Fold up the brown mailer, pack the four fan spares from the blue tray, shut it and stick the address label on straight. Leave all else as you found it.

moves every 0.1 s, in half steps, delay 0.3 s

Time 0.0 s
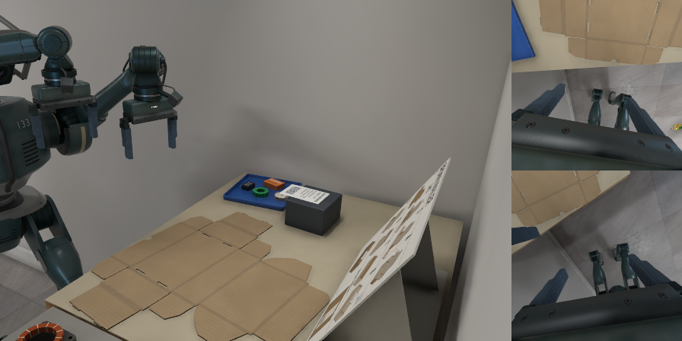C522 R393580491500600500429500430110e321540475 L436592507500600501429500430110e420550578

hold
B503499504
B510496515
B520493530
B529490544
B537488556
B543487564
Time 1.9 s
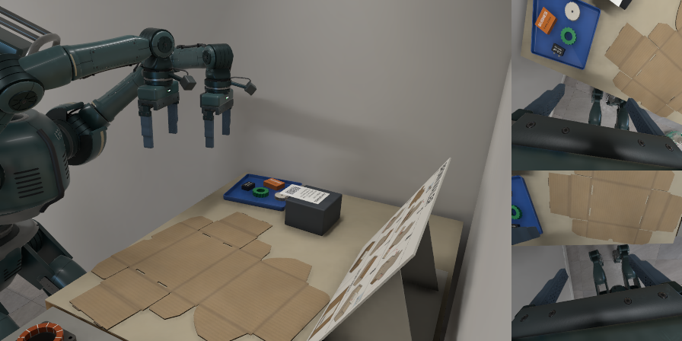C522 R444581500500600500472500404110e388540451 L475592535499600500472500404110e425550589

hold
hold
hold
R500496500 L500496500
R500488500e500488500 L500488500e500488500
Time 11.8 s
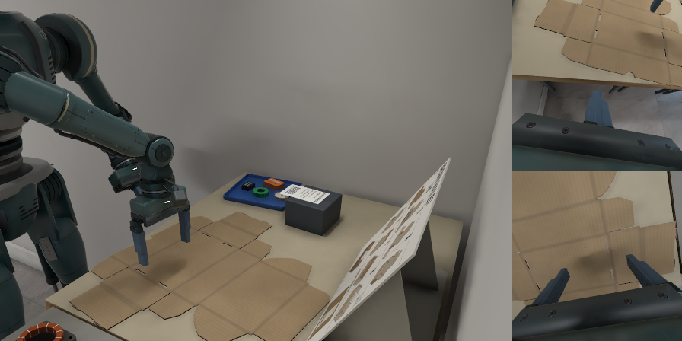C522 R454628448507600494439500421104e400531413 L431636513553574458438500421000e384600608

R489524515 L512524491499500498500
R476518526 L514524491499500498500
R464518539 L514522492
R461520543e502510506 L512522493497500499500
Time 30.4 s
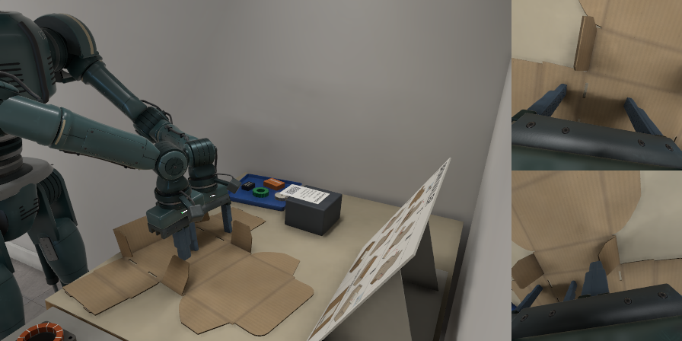C522 R464624446510599505436511424000e399541411 L474640486514598489435500424104e426588555

hold
hold
hold
R504504499
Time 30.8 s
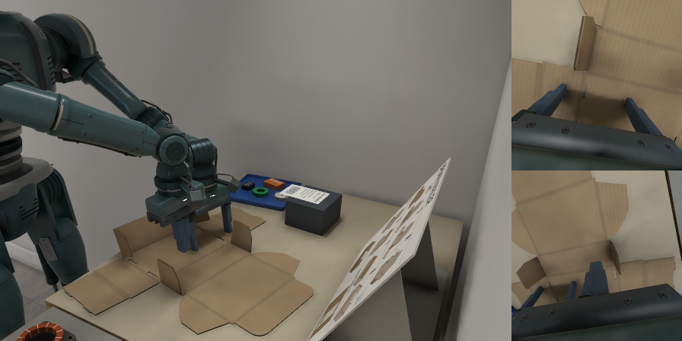C522 R465620444510599501435507424000e399536410 L474640486514598489435500424104e426588555

hold
R504504499
hold
hold
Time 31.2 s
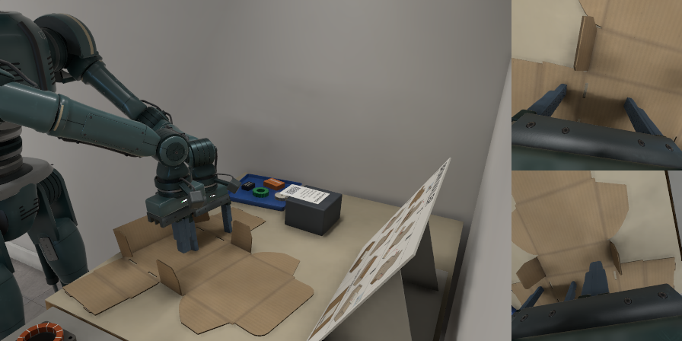C522 R465620443510599501435507424000e399536410 L474640486514598489435500424104e426588555

R495504481505498513530
R486506463510498526500
R483506455514500531500
R485508461513500529500
R488524479509500518500
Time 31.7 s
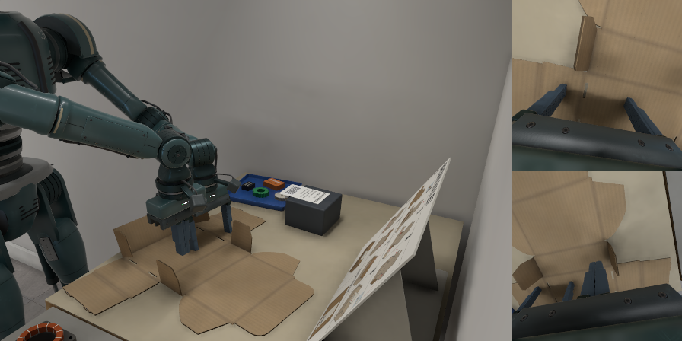C522 R464621441504600503435505424004e399537410 L474640486514598489435500424104e426588555

R493540498
R498544507
R501542508
R503540507
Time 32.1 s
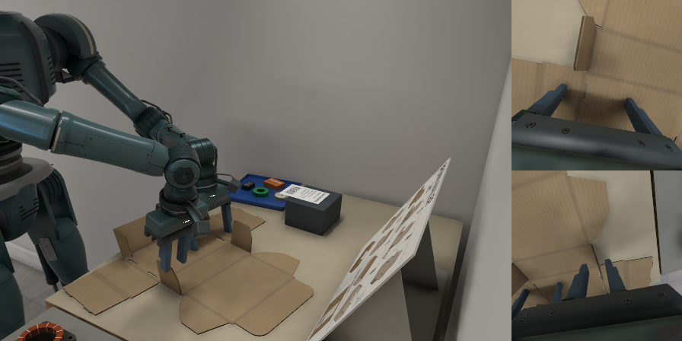C522 R460624434487598512435500424030e399543411 L474640486514598489435500424104e426588555

R501538508
R501524504
hold
R504502499
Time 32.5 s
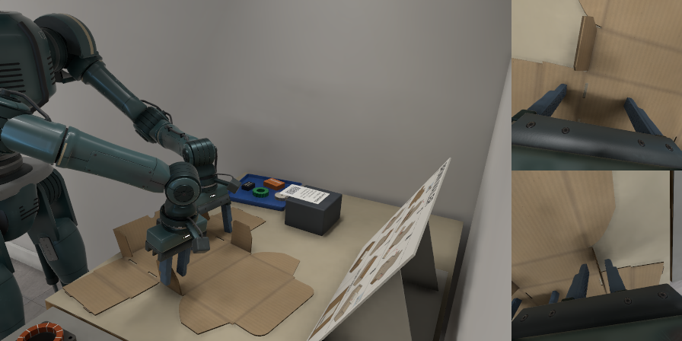C522 R460633436487599511435500424030e400548414 L474640486514598489435500424104e426588555

hold
R502502499501500502497
hold
R502502499500500500497
hold
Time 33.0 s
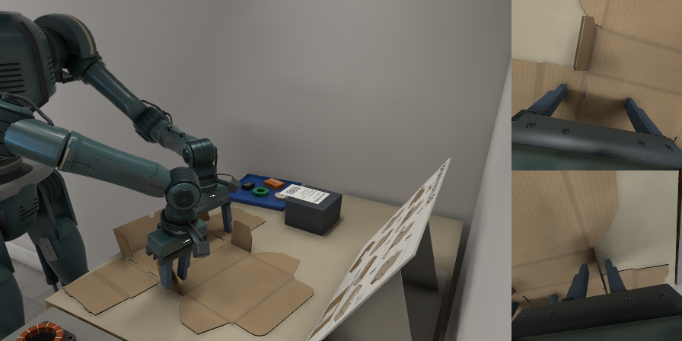C522 R460635437487599511435500424030e401550415 L474640486514598489435500424104e426588555

R504502499500500500497
hold
R502502499500500500497
hold
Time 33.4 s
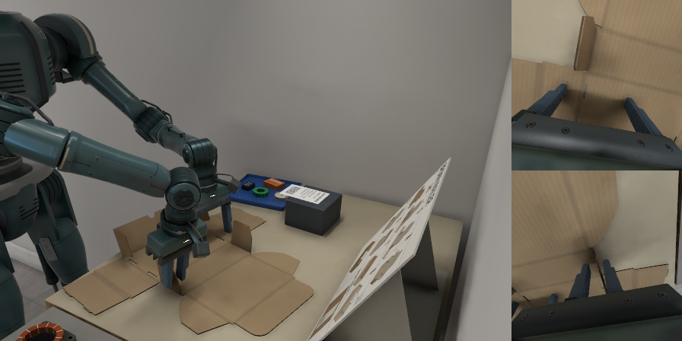C522 R460635437487599511435500424024e401550415 L474640486514598489435500424104e426588555

R502502499500500500497
hold
R504502499501500502497
hold
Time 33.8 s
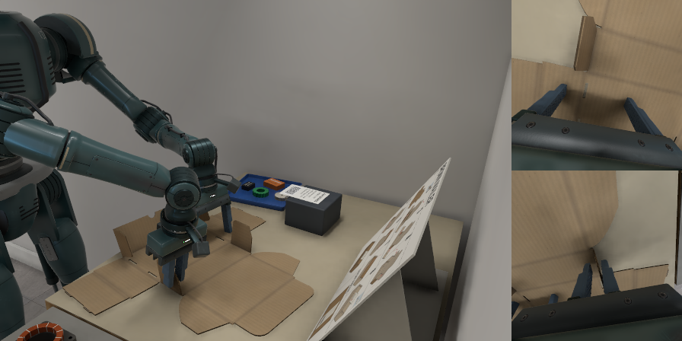C522 R460635437487599511435500424018e401550415 L474640486514598489435500424104e426588555

R502504499500500500497
hold
R502502499500500500497
hold
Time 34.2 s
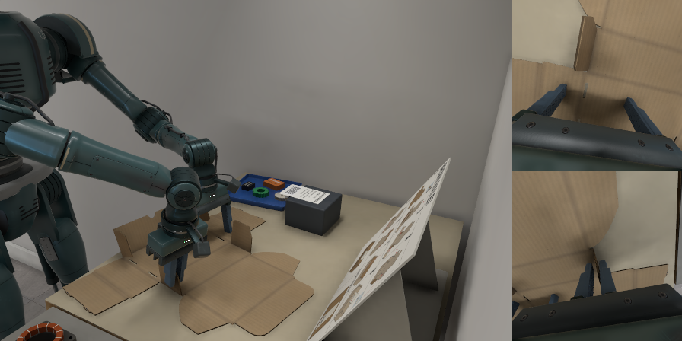C522 R460634437487598511435500424012e401550415 L474640486514598489435500424104e426588555

R502500499497500499500
R500496500489500489500
R496492501481500479500e493456477
R495488504477500474500e489448476
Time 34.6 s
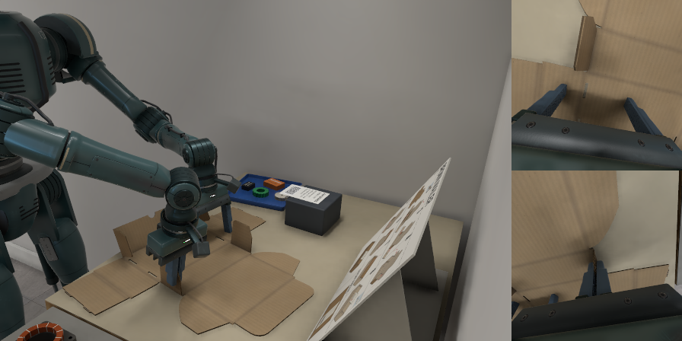C522 R460635437487599511435500424003e401550415 L474640486514598489435500424104e426588555

R491488505477500474500e492450484
R488486509478500476500e494460489
R484484515479500478500e495472493
R476484522485498484500e492482490
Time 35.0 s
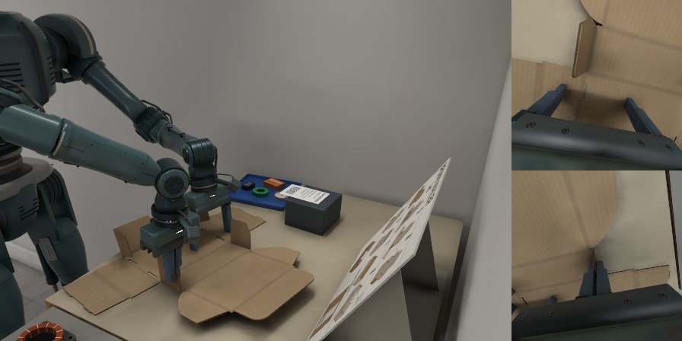C522 R459633438501600499435500424003e399542411 L474640486514598489435500424104e426588555

R469486531491498488500e496486495
R465492537493498492500e500492500
R465500539493498494500e505494507
R465510539495498493500e509502512
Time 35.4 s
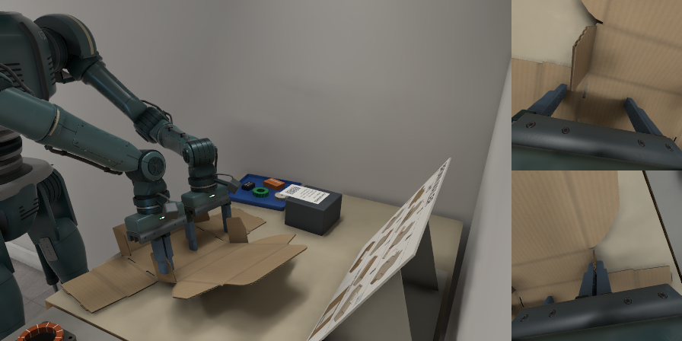C522 R456630440519597483435500424003e398536408 L474640486513598488434500425105e427588555

R469518537493496492500e507520508
R467528538494496496508e504540505 Le493504498
R472536532497496497500
R484530519
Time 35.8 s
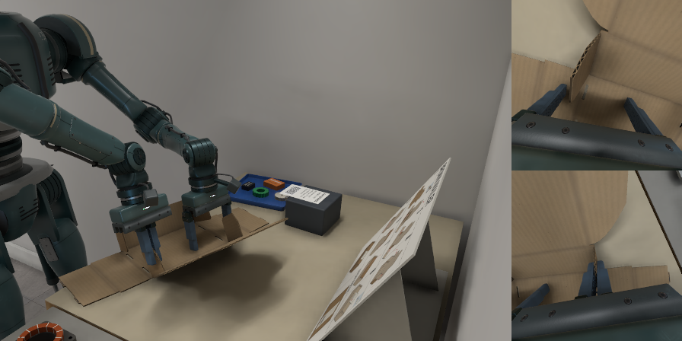C522 R448629446528593476434501425004e398535410 L474640486513598489434500425105e427588555

hold
hold
hold
hold
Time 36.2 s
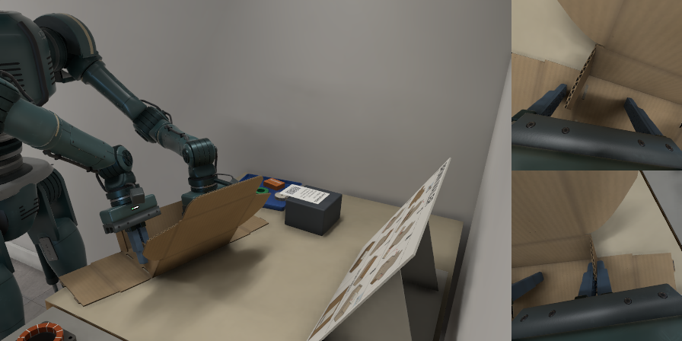C522 R444632450532591473435500424004e399540411 L474640486514598488434500425105e426588555

hold
R496512506501498502505
R493516511498498501500
R492520512
R490524514500498504500
R490526514500498504500
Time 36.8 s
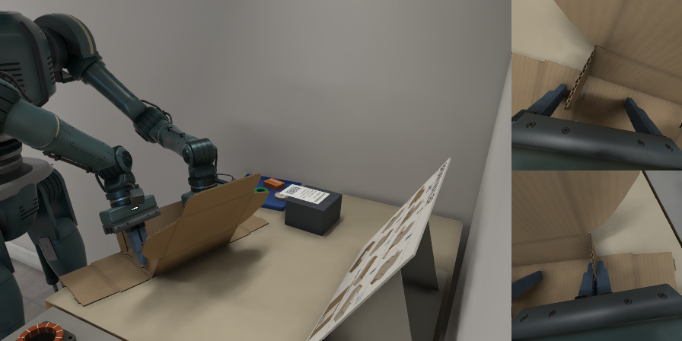C522 R443633451532591473435501424004e399540410 L474640486514598488434500425105e426588555

R490526514500496504500
R492526512500496504505
R493526511500496504500
R495522510
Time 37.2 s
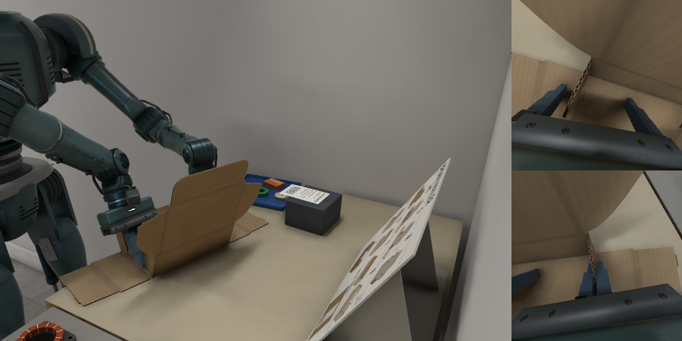C522 R442635452534589471433501425003e400542412 L474640486514598488434500425105e426588555

hold
hold
hold
hold
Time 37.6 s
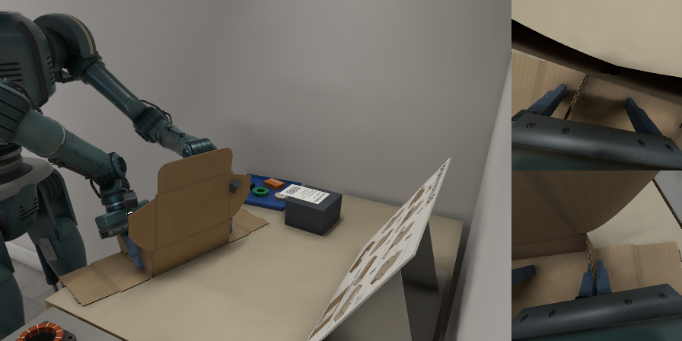C522 R440637453535589469434500425003e401544414 L474640486514598488434500425105e426588555

hold
R500514506501498504500 L498522501500496500460
R500516506501498502500 L498518501500496500460
L501504504501498502460
R500514504 L506480511501500502460
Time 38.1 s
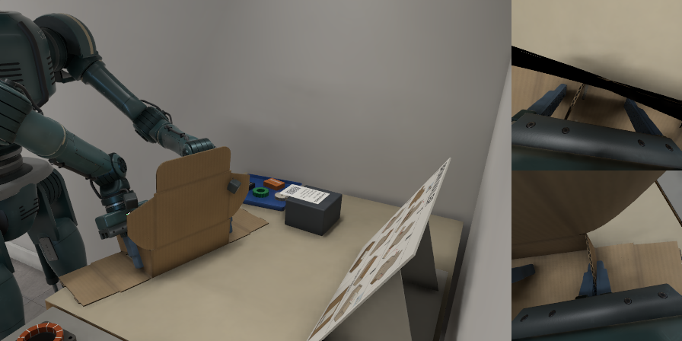C522 R440637454535589470434500425003e401544414 L474640486514598488434500425105e426588555

L505444524493504494460
L498416539486510486464
L494416547482512481500
L492426546480510480500
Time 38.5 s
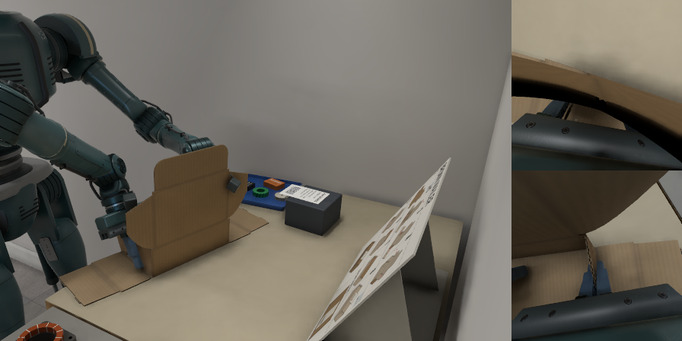C522 R440638454536588469434500425003e401544414 L474639487513598489434500425074e427588556

L489454538477506479500
L484478532476504477500
L480494527476502475500
L481502524474500476500e449516579
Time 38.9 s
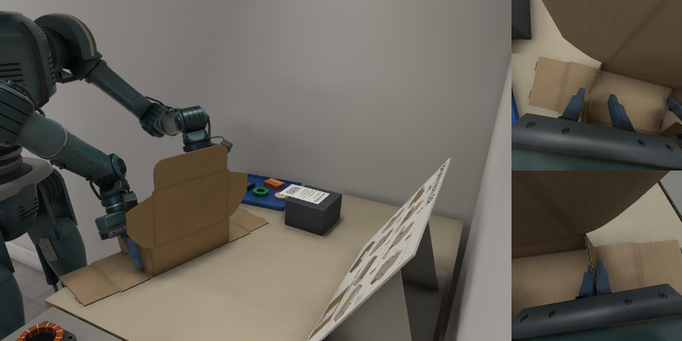C522 R440638454535588469434500425003e401544414 L472620497527592473429500430038e424590578

L483506523474500476500
L484510521473500474500
L490524512473500474500
L498540505474500476500
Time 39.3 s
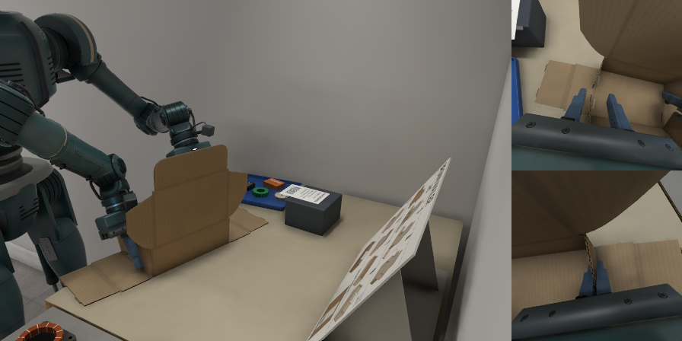C522 R440638454536588469434500425003e401544414 L468618503542579456428500431038e413594595

L509558495476500475500
L514566486476500477500
L518552480484500487500
L523530476497500497500
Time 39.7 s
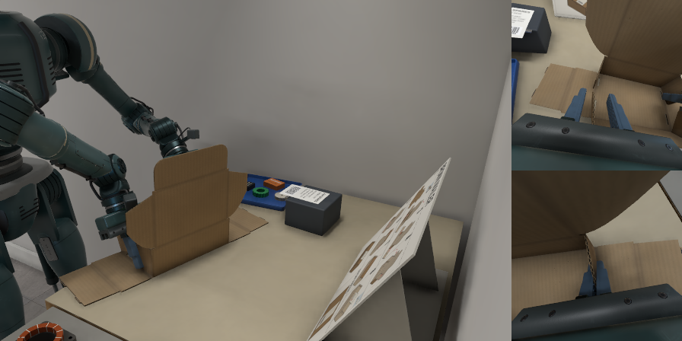C522 R440638454536588469434500425003e401544414 L466625505556559442428500431038e399599602

L524510474504500505500
L521502475510500509500
L520502473
L518500474
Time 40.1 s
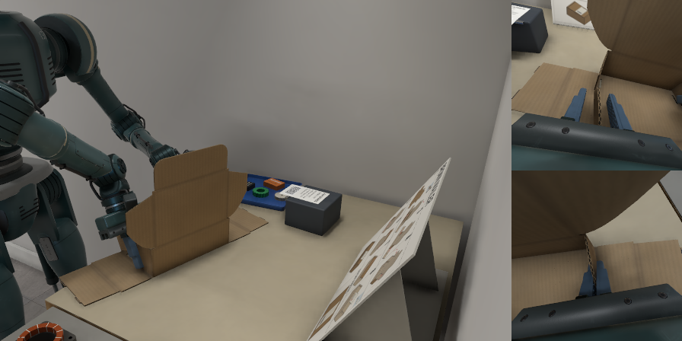C522 R440638454536588469434500425003e401544414 L470633501560549437428500431038e396602598

L509500484
hold
hold
hold
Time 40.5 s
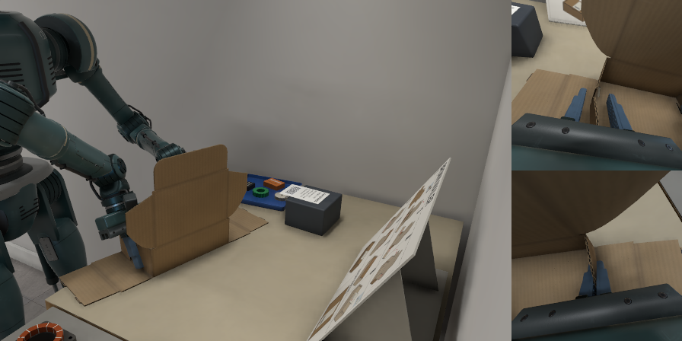C522 R440638454536588469434500425003e401544414 L474633496558554439427500431038e403601593

L502502499500500500462
hold
hold
hold
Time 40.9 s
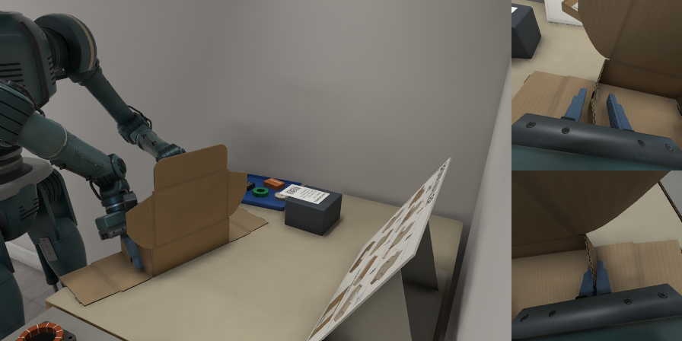C522 R440638454536588469434500425003e401544414 L474633495558554439427500431037e403602592

hold
hold
hold
hold
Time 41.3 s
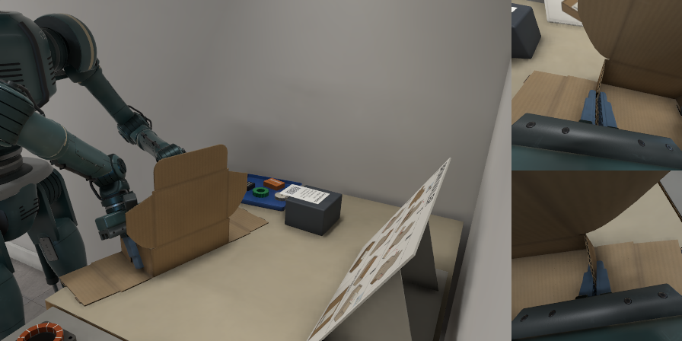C522 R440638454536588470434500424003e401544414 L474632495558554439427500431003e403602592

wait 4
R500510500501498504517
hold
hold
R500506500 L500502500
R500486500
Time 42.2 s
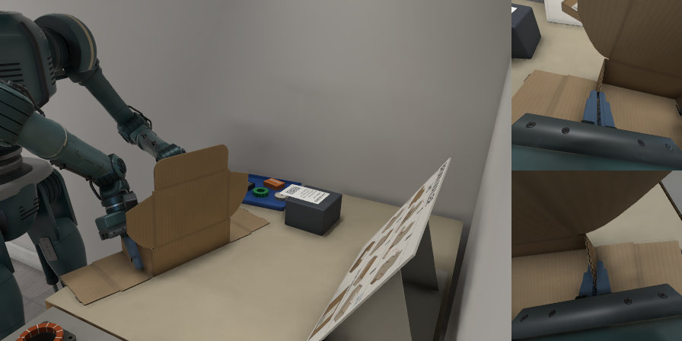C522 R440638454535589470435500424007e401545414 L474632495558554439427500431002e403602592

R499452496
R498422494
R497414497
R481428490505506507500
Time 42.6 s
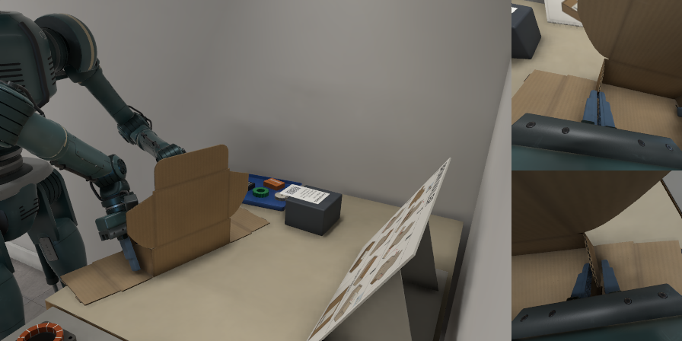C522 R440638454535589471435500424020e401544414 L474632495558554439427500431002e403602592

R455450476512512515500
R435476465519514521500
R426494457522514524500
R423512450523510526500
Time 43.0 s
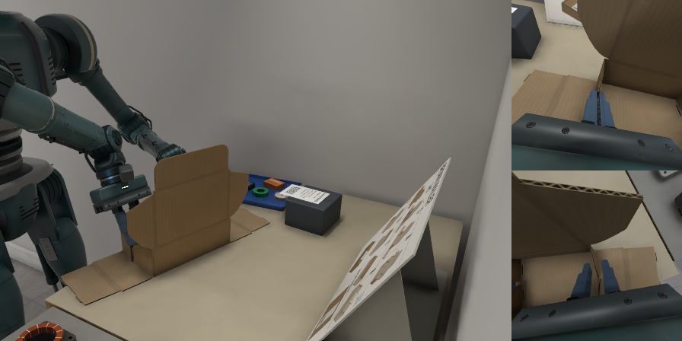C522 R438621453533590471434500425020e397533408 L474632495558554439427500431002e403602592

R423530444520504525500e422506440
R420540442520502525500e415524445
R422542442519502523500e405536446
R440532454515500518500e427530466
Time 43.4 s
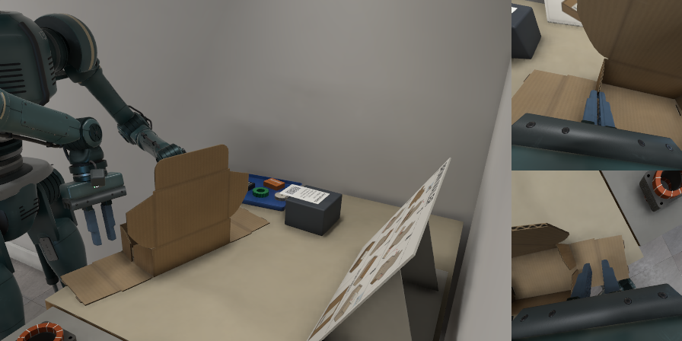C522 R423618444515598484427499431020e383531394 L474632495558554439427500431002e403602592

R473514478
R494504496501500504500
hold
hold
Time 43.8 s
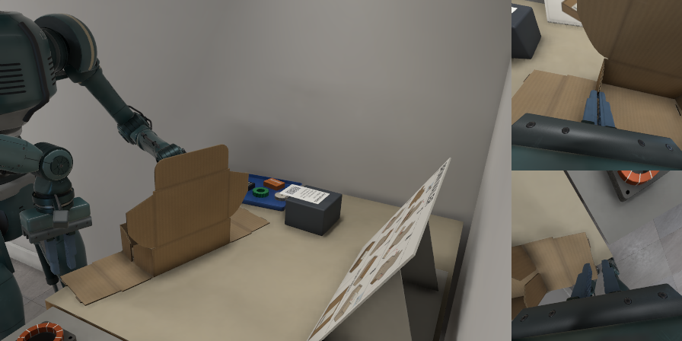C522 R407627432499600497427497432020e364536383 L474632495558554439427500431002e403602592

R504528500500500500495
R505554502
R503558503500500500495e519536510
R503548501e509538507
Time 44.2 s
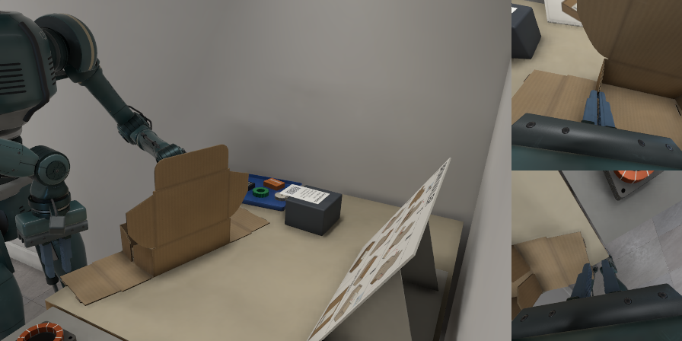C522 R406627432497600498427497431020e364536383 L474632495558554439427500431002e403602592

R502534499499500498497e504528505
R502524499e503516503
R502512499500500500497e503510503
hold
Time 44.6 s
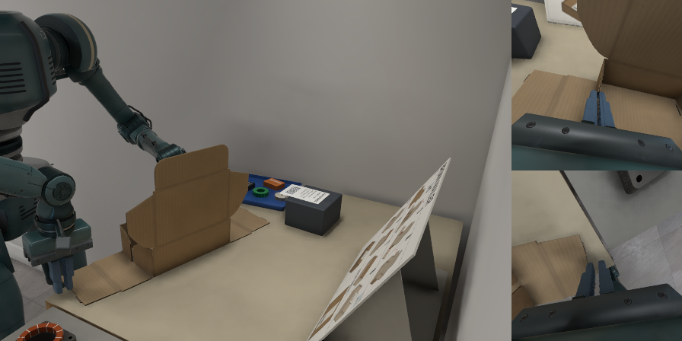C522 R407638432497600498427496431009e367543385 L474632495558554439427500431002e403602592

hold
R504504505
R509502512
R509502514502500499500
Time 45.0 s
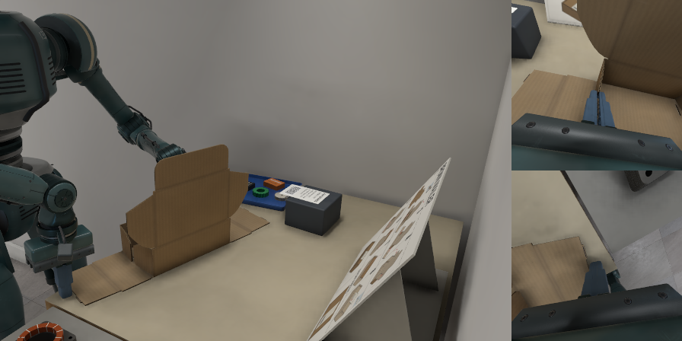C522 R407641432498600498427497431000e368545385 L474632495558554439427500431002e403602592

R507498506503500497500
R506492504505500496500
R507482506504500494500
R511464511507500491500
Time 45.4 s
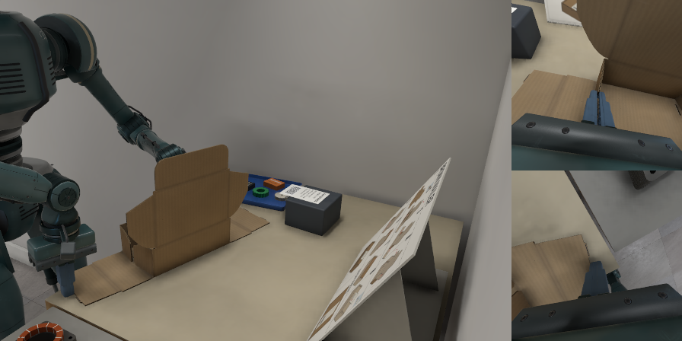C522 R408641433497600497427496432000e369546386 L474632495558554439427500431002e403602592

R519448516508500486500
R529446525509500479500
R539454536511500472500
R547472546510502469500
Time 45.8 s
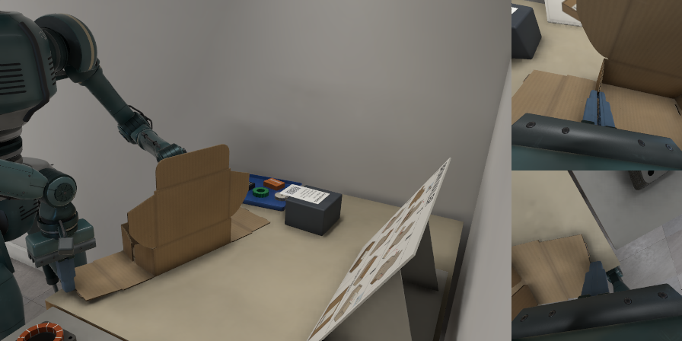C522 R409637434501600500427501432000e366544385 L475632496558554439427500431002e403601593

R551490549508502471500
R533500530504502483500
hold
hold
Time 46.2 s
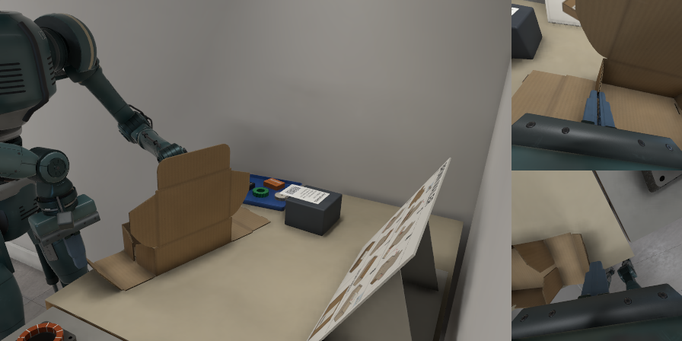C522 R416627440519598506428518433000e364542383 L475632496558554439427500432002e403601593

R501500502
hold
hold
hold
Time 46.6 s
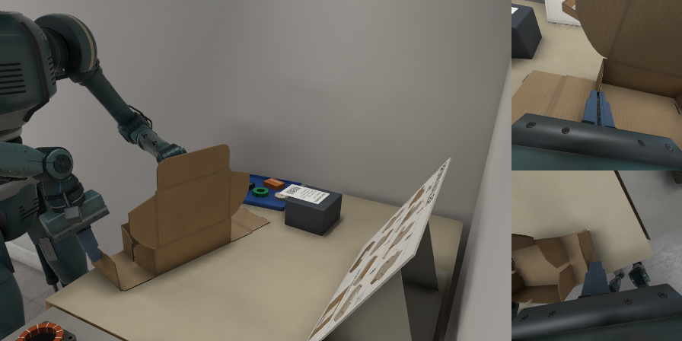C522 R420627444526596507429524434000e366544384 L475632496558554439427500431002e403602593

R502530499510500488500e480512493
R503556497517500477500
R503560497513500482500
R505550502
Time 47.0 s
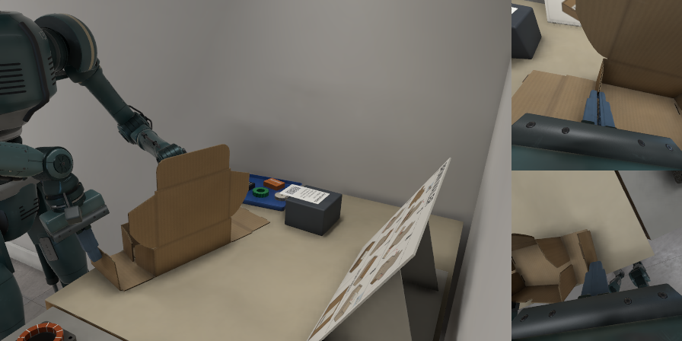C522 R420627445527596508430526434000e364545384 L474632495558554439427500431002e403602592

R507528508
R509510507
R508494505
R508486505
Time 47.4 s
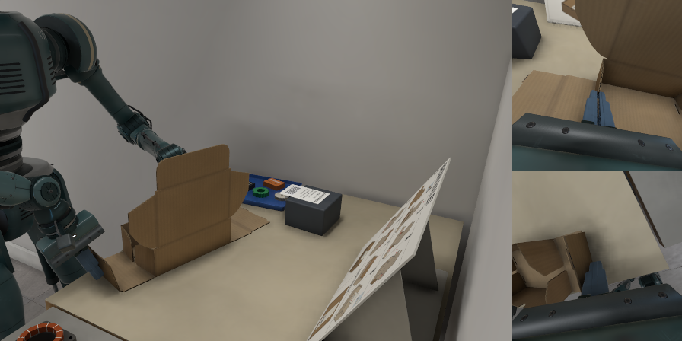C522 R420638444536592515433537436000e362550384 L474632495558554439427500431002e403602592

R509478507499500496500
R510470509493502494500
R513466512484504497500
R517462517477504502500
